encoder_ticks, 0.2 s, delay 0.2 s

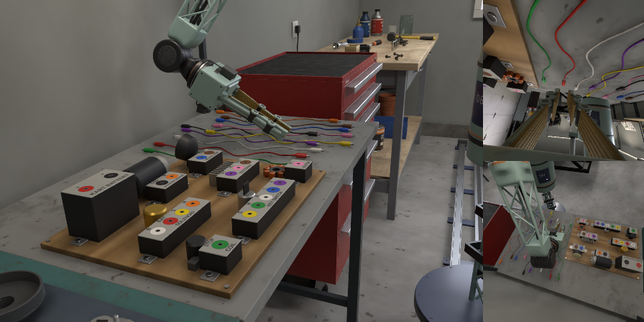R joints 11 71 73 17 91 12, 710 -38 72, -72 44 -54, -52 -85 1, 22. Torso joints 260. Base. Camera 1008 1030 397, -17 -92 -34, -98 20 -5
2178,2852,2884,2237,3086,2185,22,260,0,0,2048

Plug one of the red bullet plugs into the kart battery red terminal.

2179,2854,2892,2243,3074,2180,22,260,0,0,2048
